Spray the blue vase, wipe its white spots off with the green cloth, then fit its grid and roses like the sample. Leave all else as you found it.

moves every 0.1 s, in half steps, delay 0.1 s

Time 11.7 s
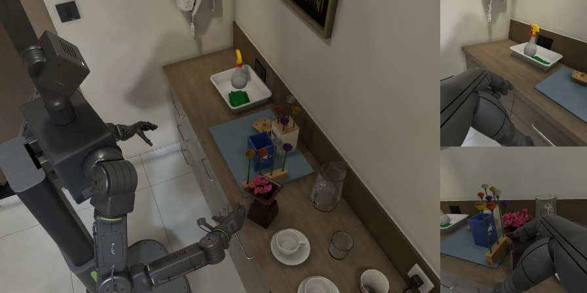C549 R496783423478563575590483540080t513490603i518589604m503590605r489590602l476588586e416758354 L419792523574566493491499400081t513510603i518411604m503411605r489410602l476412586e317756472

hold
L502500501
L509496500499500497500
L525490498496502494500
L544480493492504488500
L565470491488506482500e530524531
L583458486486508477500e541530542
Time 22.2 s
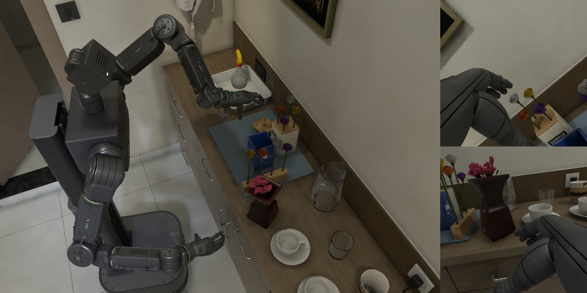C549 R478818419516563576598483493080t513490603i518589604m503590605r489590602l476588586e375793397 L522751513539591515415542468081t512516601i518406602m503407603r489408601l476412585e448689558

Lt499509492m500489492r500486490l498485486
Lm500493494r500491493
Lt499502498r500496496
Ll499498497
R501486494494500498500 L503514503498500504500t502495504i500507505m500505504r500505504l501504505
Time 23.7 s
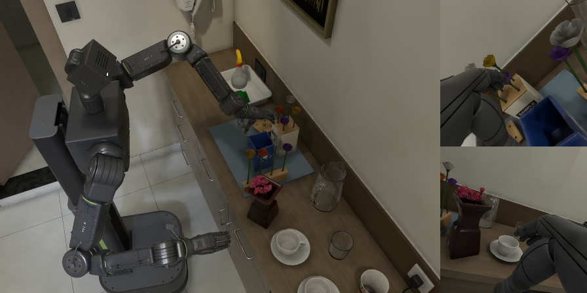C549 R485791402534583544592460504080t513490603i518589604m503590605r489590602l476588586e377785383 L531782518508600504406509467081t513522596i518400598m503399598r489399595l476402578e457708558

R519402445457502475500 L508534508496500509500i500499499m500499500
R518408449458502475500
R515422456464500478500 Lm500499500
R511442470474500484500 Li500499500
R505466483484500491500
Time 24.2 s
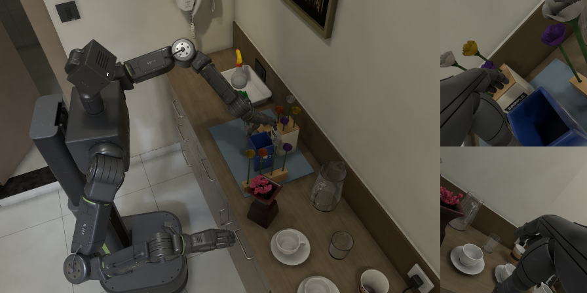C549 R489772390548586519584449517080t513490603i518589604m503590605r489590602l476588586e382780375 L533790519500600500405500468081t513522597i518400597m503399599r489399595l476402578e459714557

hold
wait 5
R497498503
hold
hold
R497498503
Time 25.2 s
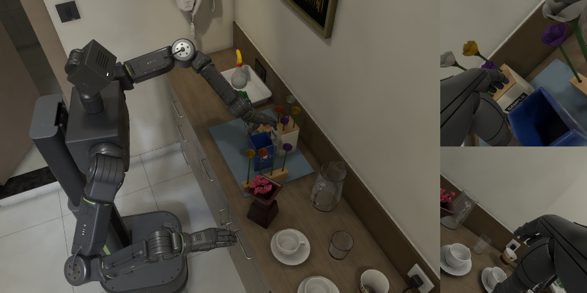C549 R490768388551585513582447520080t513490603i518589604m503590605r489590602l476588586e383778374 L534790519500600500405500468081t513522597i518400597m503399599r489399595l476402578e459714557

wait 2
L499520502
L499540502e505542504
L499556502
R497498501 L497558503
L497554503
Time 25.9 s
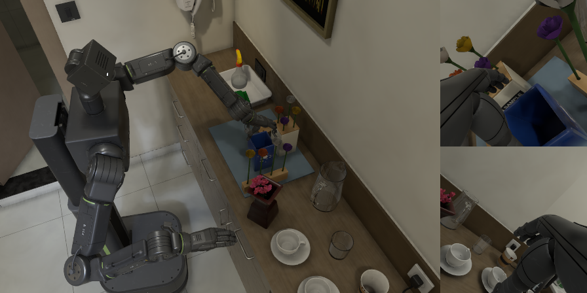C549 R490768388551585513582447520080t513490603i518589604m503590605r489590602l476588586e383779374 L534795519500600501405500468081t513522597i518400597m503399599r489399595l476402578e459719557

L497548501
L497532501
L497518501
hold
Lt500497501i500503502m500503502r500502502l500503502
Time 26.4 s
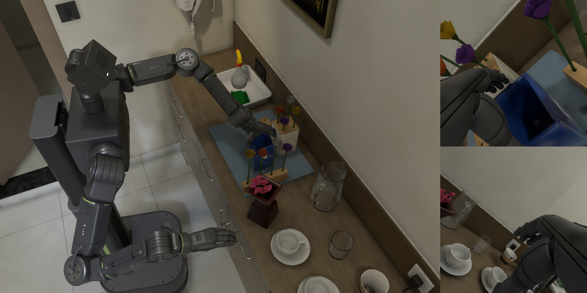C549 R490768388551585513582447520080t513490603i518589604m503590605r489590602l476588586e383778374 L534804519500600500405500468081t513522597i518400597m503399599r489399595l476402578e460725556

Lt500494502i500505503m500505503r500505503l500504504
Li500505503m500505503r500505503l500504504
Lt500497502i500505503m500505503r500506503l500505504
Li500504503m500505503r500505503
Li500504503m500505503l500506504
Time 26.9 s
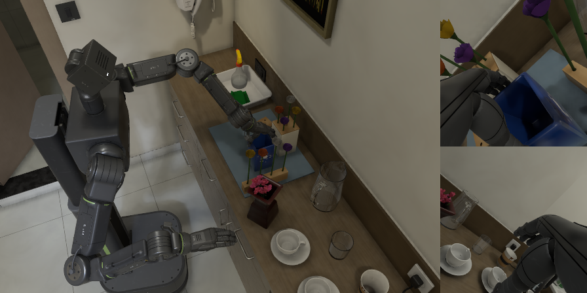C549 R490768388551585513582447520080t513490603i518589604m503590605r489590602l476588586e383778374 L534804519500600500405500468081t513517599i518405601m503404602r490404598l476407582e460725556

Lt500499501i500506503m500505502r500504502l500506504
Lt500496502i500503501m500505501r500504502
Lt500494503m500505501r500504501l500504502
Lt500494503m500504501r500504501l500504502
Lt500499500m500506500r500506500
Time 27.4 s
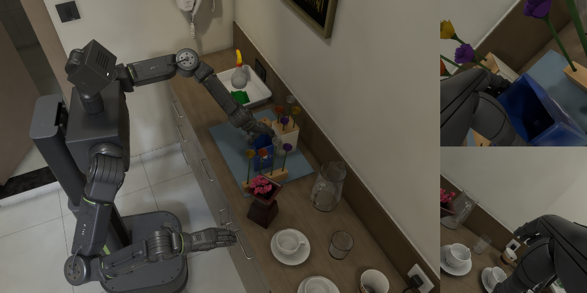C549 R490768388551585513582447520080t513490603i518589604m503590605r489590602l476588586e383778374 L534804519500600500405500468081t513515601i518407603m503412605r490410602l477416588e460725556

Lt500493502i500506502m500501500r500506500l500499500
Lt500488504i500508503m500502500r500502500
Lt500487504r500501500
Lr500502501l500499500
Lt500488504i500505502
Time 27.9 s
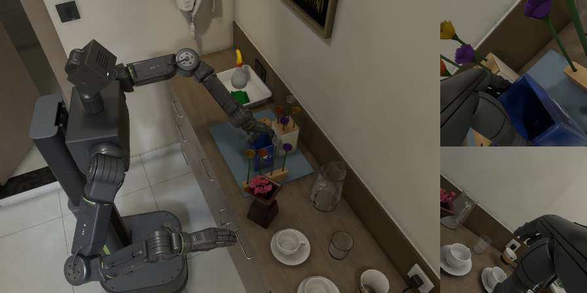C549 R490768388551585513582447520080t513490603i518589604m503590605r489590602l476588586e383778374 L534804519500600500405500468081t513515602i518409603m503413605r490413602l477417589e460725556

hold
hold
L496502500500510500500
L496502500500524500500
L496502500500536500500
L495502502500544500500t498487504i501507503m500504501r501502500e492496523
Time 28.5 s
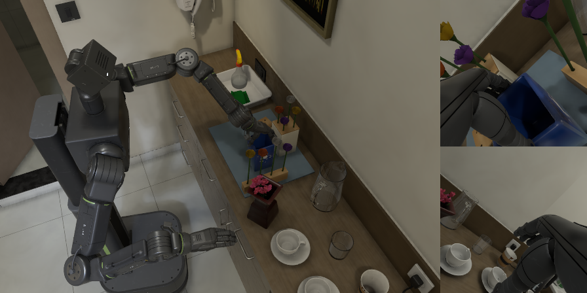C549 R490768388551585513582447520080t513490603i518589604m503590605r489590602l476588586e383778374 L534803519500600500404500472081t514515602i517408603m503413605r489413602l477417588e460725557

L496504500500548500500t494489503
L497504501500552500500t490491502
L497504501500554500500e488520532
L496504500500554500500i504509503m502503500r500502500
L495504502500554500500
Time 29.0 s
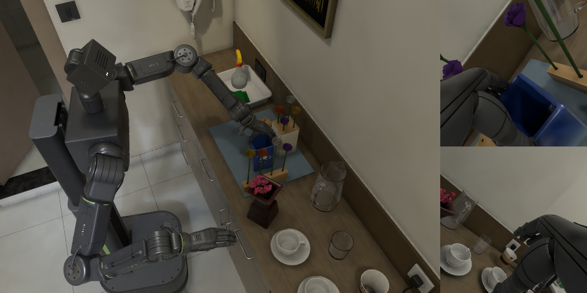C549 R490768388551585513582447520080t513490603i518589604m503590605r489590602l476588586e383778374 L534803519500600500400500502081t517514602i515407602m502413606r490415602l477417588e458725562

L493504501498554499500t490489502i505509503
L495504502498554499500t490487502i505508503r500502500
L497504503500554500500
L497504503500554500500t490486503i504509504m501504501r500503501
L497504503500554500500t489487502i504512504m501506501r500504501
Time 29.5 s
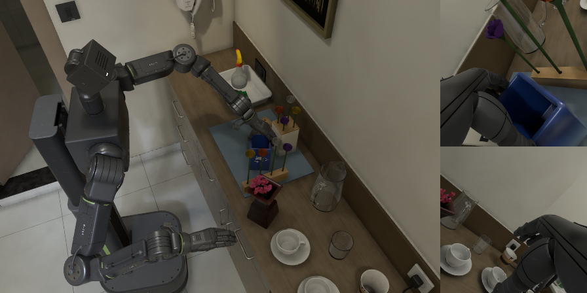C549 R490768388551585513582447520080t513490603i518589604m503590605r489590602l476588586e383778374 L533803519500600500406500535081t515513602i517407602m503412605r490416602l477417588e456728567

L495504502500554500500t488486502i504514505
L494504504500554500500t488483503r500503500
L494504504500554500500t489481503
L494504504500554500500t490479503
L495504502500554500500
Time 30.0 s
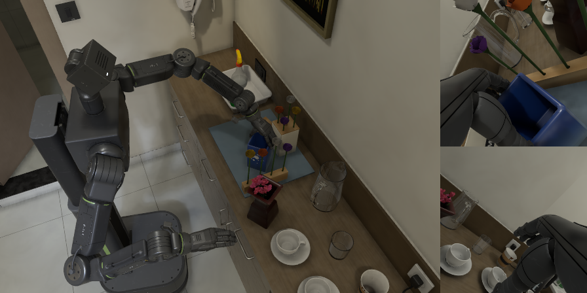C549 R490768388551585513582447520080t513490603i518589604m503590605r489590602l476588586e383778374 L533803519500600500424500565081t512515602i517408603m504413606r490416602l477417588e455736569

L495504502500556500500
L495504502502556501500t493480503r500504501e514528463
L495504502502556501500
L495504502502554501500
L495506502500552500500
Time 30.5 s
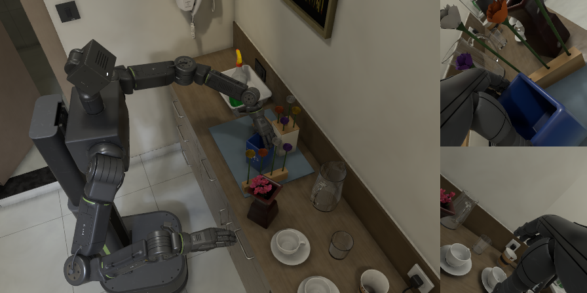C549 R490768388551585513582447520080t513490603i518589604m503590605r489590602l476588586e383778374 L533803519500600500450500587081t512513602i518407603m504413605r490416602l477417588e456742565

L493506501500548500500t493481503m500507500r500504501
L492506503500540500500
L492504503500528500500
Lt494486503i501511504m500505501r500502500
Lt497495501i501503501m500501500r500501500
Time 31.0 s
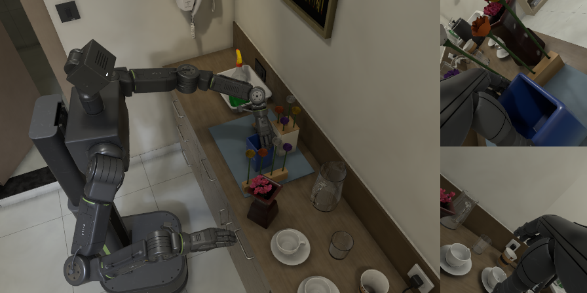C549 R490768387551585513582447520080t513490603i518589604m503590605r489590602l476588586e383778374 L533803519500600499476501597081t513513602i517407602m504413605r490416602l477417588e459745555

L495506502t499500500i500499500m500499500r500499500
Lt499501500i501499499m500498500r500498500l500499499
L495504502t498502499i501498499m500498500r500497500l500498499
L495504502502504501500t498501499m500497499r500497500l500497499
Lt498503499i502493496m500495498r500493498l500495497
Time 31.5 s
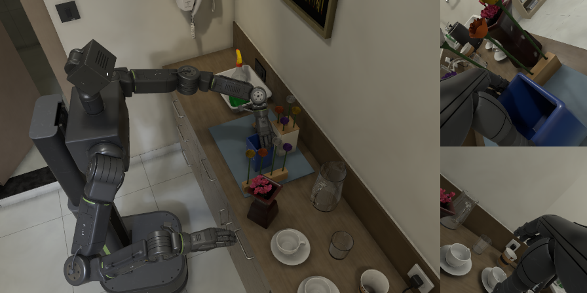C549 R490768388551585513582447520080t513490603i518589604m503590605r489590602l476588586e383778374 L533803519500600499479501598081t514517601i516405601m503411605r490414602l477416588e459745554

Lt498508495i503490493m500490494r500489495l500493495
Lt501508494i503493493m500490494l499488491
Lt498504496i502491490r500491495
Lt500499499i500498496m500497498
Li499502501
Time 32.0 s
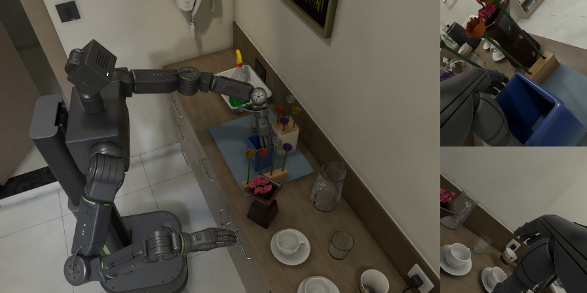C549 R490768388551585513582447520080t513490603i518589604m503590605r489590602l476588586e383778374 L533804519500600500480500598081t513525596i518397595m503400599r490402597l477406582e459745553

Lt500498501i499505505
Lt500499501
Li500503502
Ll500498498
hold
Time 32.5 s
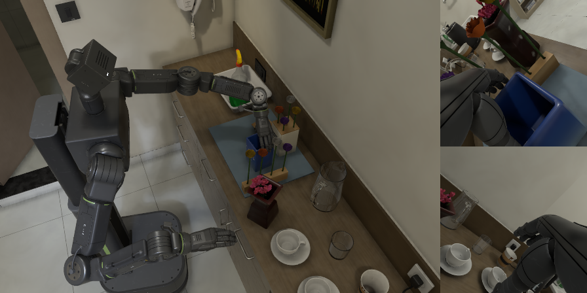C549 R490768388551585513582447520080t513490603i518589604m503590605r489590602l476588586e383778374 L533804519500600500480500598081t512522597i518400597m503399599r489399596l477404580e459745553

hold
L496470505498498499500
L495444511498494499500t500498501i500501501m500503502r500503502l500507505
L492428529494484498500t500492505i500507505m500508505r500508505l500508506
L486430546491472496500t500491505i500508505m500506504r500506504l499504503e467464595
L481446564487462494500t500495502i500502501m500501500r500504503l499498499e453472608
L479462574485456494500t500498501i500503501m500502501r500502501l499500500e442478608
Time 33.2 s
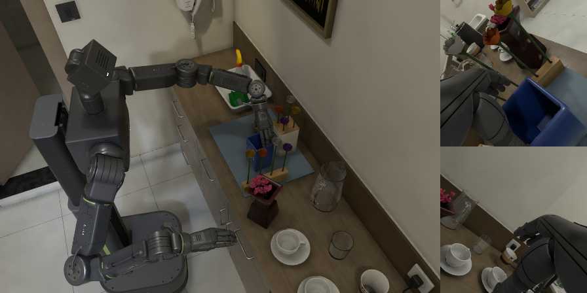C549 R490768388551585513582447520080t513490603i518589604m503590605r489590602l476588586e383778374 L532795522501600498473502596081t512516601i518405601m503405602r490405599l477412585e457741563

L477474577485454494500t500496502i500503502m500501501r500505502
L477478577483452493500t500491503i500505502m500503501l500502501
L477480577483452493500t500483504i500507503m500504501
L477482577483452493500t501500500i500502501m500504502r500501501
L477484577485452494500t500498501i500502501m500501501
